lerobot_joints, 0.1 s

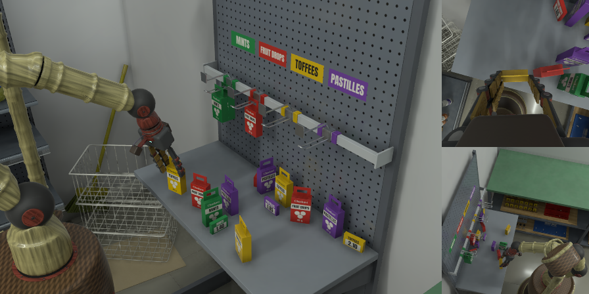R joints -29 -34 46 108 12 41 -32, 385 243 124, 20 27 -94, 80 -60 0, 57. Torso joints 16. Base. Camera 604 -994 924, -4 86 -51, 100 3 -4
{"j1.pos": -29.1, "j2.pos": -33.8, "j3.pos": 46.3, "j4.pos": 108.3, "j5.pos": 12.4, "j6.pos": 41.4, "j7.pos": -32.3, "grip.pos": 43, "t1.pos": 16.4, "forward.pos": 0.0, "left.pos": 0.0, "turn_left.pos": 0.0}

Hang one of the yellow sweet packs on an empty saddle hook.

{"j1.pos": -27.0, "j2.pos": -34.1, "j3.pos": 42.5, "j4.pos": 107.0, "j5.pos": 10.6, "j6.pos": 48.3, "j7.pos": -30.2, "grip.pos": 42, "t1.pos": 16.4, "forward.pos": 0.1, "left.pos": -0.1, "turn_left.pos": 0.0}
